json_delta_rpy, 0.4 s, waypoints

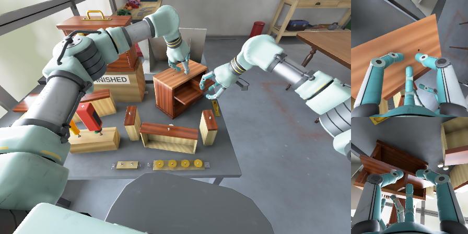R 628 -2 948, 20 50 -84, -83 54 13, 33, tips 0 -24 146, 21 12 147, -21 13 147. L 717 125 992, 44 -18 -88, 82 -33 48, 30, tips 0 23 147, 19 -11 147, -20 -12 147. Base. Head 13 47. Camera 101 18 1323, 66 16 -73, 23 -97 0

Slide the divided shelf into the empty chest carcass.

{"right": {"position": {"x": 3.7, "y": -0.9, "z": -6.4}, "rotation": {"roll": 4.5, "pitch": -7.5, "yaw": -0.3}, "grip": 0.13, "thumb": {"thumb_x": 0.0, "thumb_y": 6.4, "thumb_z": 0.0}, "index": {"index_x": -6.4, "index_y": -4.4, "index_z": 0.0}, "middle": {"middle_x": 8.3, "middle_y": -4.5, "middle_z": 0.1}}, "left": {"position": {"x": 0.8, "y": 0.5, "z": -12.3}, "rotation": {"roll": 0.2, "pitch": 0.5, "yaw": 0.1}, "grip": 0.30, "thumb": {"thumb_x": 0.0, "thumb_y": -0.1, "thumb_z": 0.0}, "index": {"index_x": 5.0, "index_y": -7.0, "index_z": 2.0}, "middle": {"middle_x": -5.2, "middle_y": -10.8, "middle_z": 3.2}}, "base": {"forward": -0.1, "left": 0.1, "turn_left": 0.0}}
